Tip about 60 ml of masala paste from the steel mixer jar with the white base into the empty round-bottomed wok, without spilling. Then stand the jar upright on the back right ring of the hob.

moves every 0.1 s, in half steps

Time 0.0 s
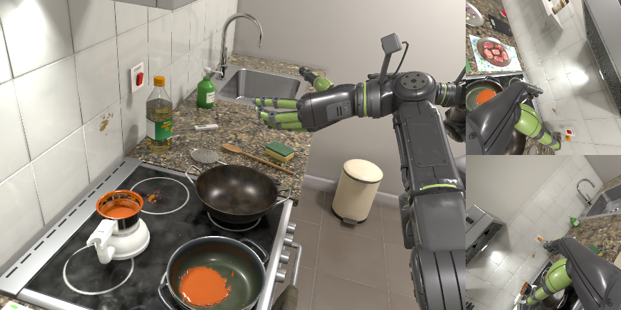C531 R609579482409508459459499591096t515488623i521606624m504606625r487607622l472604602e701621527 L530561415440508580571460558096t515512623i521394624m504394625r487393622l472396602e577582326

R502498502 L502498502
Lt507496501i500497499m500499500
Lt537474501i501491496m500491499r500496499
Lt557443487i503475486m500478495r499487495l497496497
Lt548419466i505470479m500462483r497472485l494491493
Lt508414454i504473478m500466480r496470480l490484486
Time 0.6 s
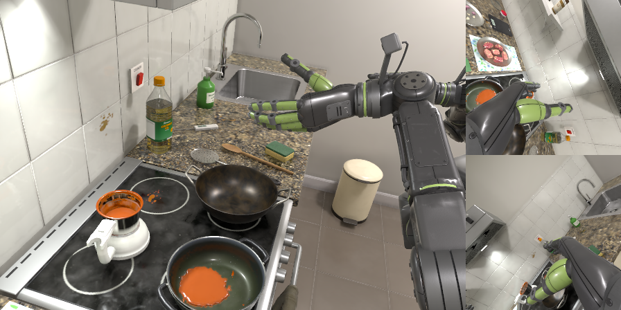C531 R609579482409508459459499591096t515488623i521606624m504606625r487607622l472604602e701620527 L530561415440508580571460558072t575457611i524372612m504368619r486377615l469393601e577582326

Lt485441465m501479484l491484485
Li501495495m501492492r498491492l495493493
Lt488492497i499501501m500499499l498498497
Lt495506506i493525519m499521514r500510509l499502501
Lt493521512i490558527m499574519r502553522l502524513
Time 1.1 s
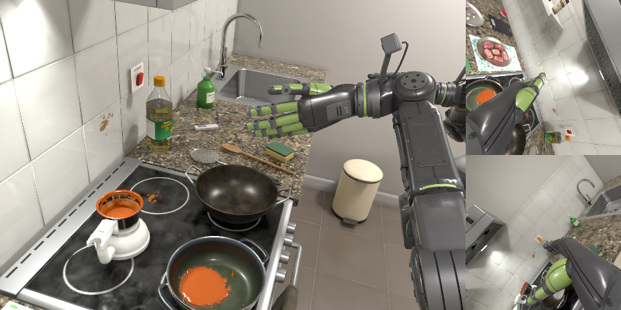C531 R609579482409508459459499591096t515488623i521606624m504606625r487607622l472604602e701620527 L530561415440508579571460558025t558400578i523367609m504354609r483359602l461383592e577582326

Lt484535511i494578518m501600484r506592498l510562506
Lt472542500i498560505m503576454r507584457l515573475
Lt473535493m502531456r504544450l511549458
Lt482522495i500508498l507515468
Lt491510498i500502500m500501495r500501492l503501488
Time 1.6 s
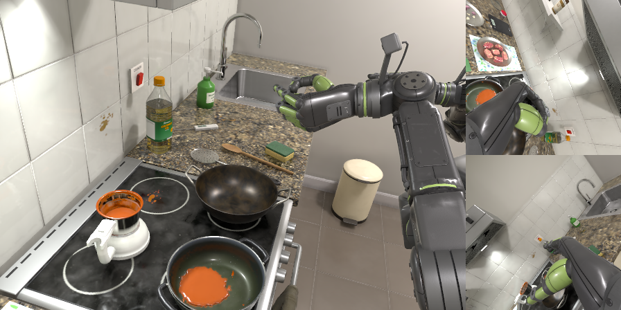C531 R609579482409508459459499591096t515488623i521606624m504606625r487607622l472604602e701620527 L530561415440508580571460558000t526452583i516447626m506456576r490460571l477462566e577582326

Lt496504498i501505499r500500495l501500495
L493502504496504499500t498502498m500500499l500499496
L477508509489510494500i500504499l500499497
L458518513482514492500
L444526516478518490500
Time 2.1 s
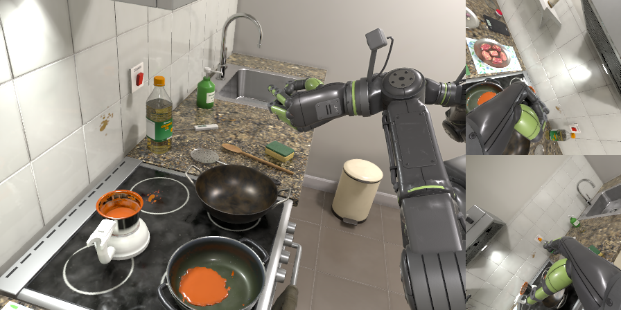C531 R609579482409508459459499591096t515488623i521606624m504606625r487607622l472604602e701620527 L525564417445516582573462556000t521456581i517452625m506456574r490460566l477461560e574584327

L436534517476522491500
L430540517473524489500
L426546516474526491500
L425550514476528493500
L425556512476528493500
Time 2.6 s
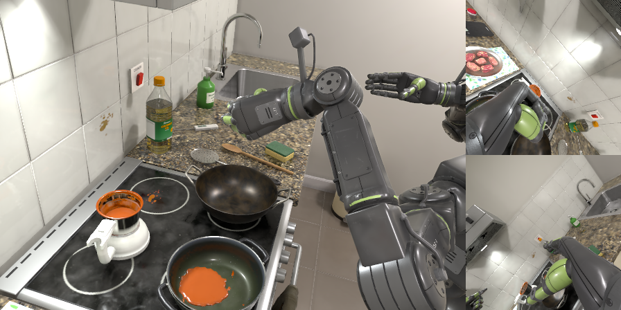C531 R609579482409508459459499591096t515488623i521606624m504606625r487607622l472604602e701620527 L506576421468540586582467546000t521456581i517452624m506456574r490460566l478461560e564590331

L424560508478528494500
L425564503481530496500
L428566499484530499500
L429570494486530501500
L432572490490528502500
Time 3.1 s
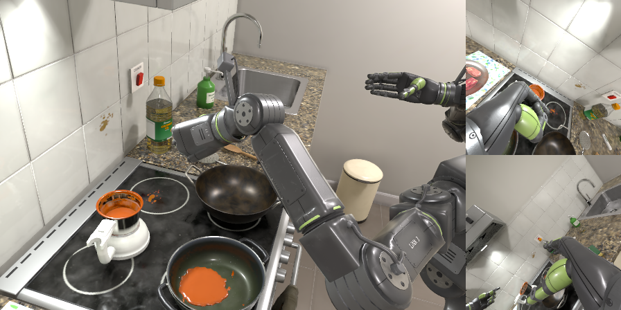C531 R609579482409508459459499591096t515488623i521606624m504606625r487607622l472604602e701620527 L488593421491554584591469529000t521456581i517452624m506456574r490460566l478461560e556596335

L438574484493526504500
L443576481493524508500
L448576476496520511500
L453576471499516513500
L460576465501512514500
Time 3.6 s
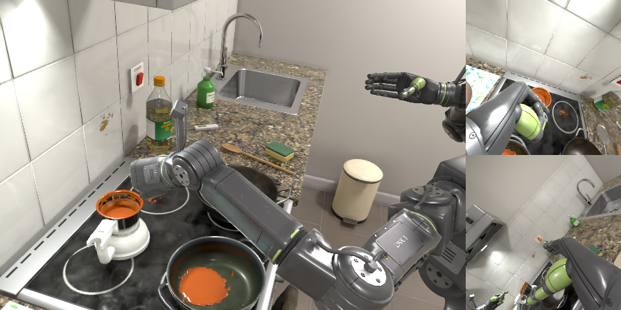C531 R609579482409508459459499591096t515488623i521606624m504606625r487607622l472604602e701621527 L472615416507558581596475509000t521456581i517452624m506456574r490460566l478461560e553602337

L466574462501508516500
L471572457500504518500
L476570456500498520500
L480566455501492524500
L485564456501488526500
